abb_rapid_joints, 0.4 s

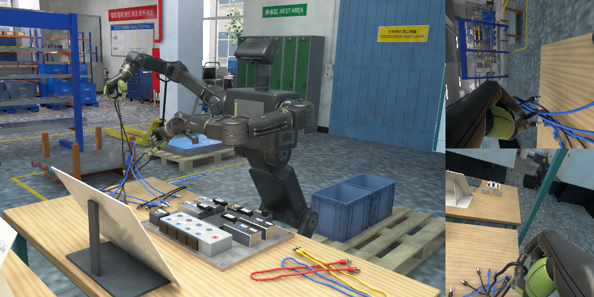R joints -7 113 24 99 104 -61 49, 482 -406 399, 12 32 -94, 93 -38 -1, 0, tips 18 36 106, 19 52 108, 6 45 63, -10 43 56, -22 41 51. L joints 83 -7 -90 89 61 -40 -29, 396 -284 195, 59 -34 -74, 50 86 1, 0, tips 15 -37 125, 16 -54 126, 6 -45 63, -10 -43 56, -22 -42 51. Torso joints 453. Base. Camera 1358 1113 612, -69 -69 -23, -71 70 3
T_ROB_R: MoveAbsJ [-7.5,113.0,23.5,99.1,103.8,-60.9,48.6], vmax, fine, tool0;
T_ROB_R: g_MoveTo 0.0;
T_ROB_R: Set_thumb [17.7,36.2,106.1];
T_ROB_R: Set_index [19.0,52.4,108.4];
T_ROB_R: Set_middle [6.5,44.7,62.7];
T_ROB_R: Set_ring [-10.0,43.3,55.9];
T_ROB_R: Set_little [-21.7,41.5,51.1];
T_ROB_L: MoveAbsJ [82.8,-6.6,-90.3,89.0,60.6,-39.9,-29.3], vmax, fine, tool0;
T_ROB_L: g_MoveTo 0.0;
T_ROB_L: Set_thumb [14.6,-37.0,125.2];
T_ROB_L: Set_index [16.1,-54.1,126.3];
T_ROB_L: Set_middle [6.3,-44.6,63.0];
T_ROB_L: Set_ring [-10.0,-43.2,55.8];
T_ROB_L: Set_little [-21.9,-41.9,50.8];
Set_torso [452.8];
Set_base [0.0,0.0,0.0];

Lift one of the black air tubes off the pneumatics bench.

T_ROB_R: Set_thumb [18.1,42.6,102.9];
T_ROB_R: Set_index [20.5,45.7,104.0];
T_ROB_R: Set_middle [6.5,44.4,63.3];
T_ROB_R: Set_ring [-10.0,42.9,55.7];
T_ROB_R: Set_little [-21.4,41.4,51.2];
T_ROB_L: MoveAbsJ [82.8,-6.6,-90.3,89.1,60.5,-39.9,-29.2], vmax, fine, tool0;
T_ROB_L: g_MoveTo 0.1;
T_ROB_L: Set_thumb [15.8,-51.5,120.5];
T_ROB_L: Set_index [18.5,-38.0,120.3];
T_ROB_L: Set_middle [6.3,-44.7,63.0];
T_ROB_L: Set_ring [-10.4,-42.8,55.8];
T_ROB_L: Set_little [-21.5,-41.9,50.8];
Set_base [0.1,-0.1,0.0];
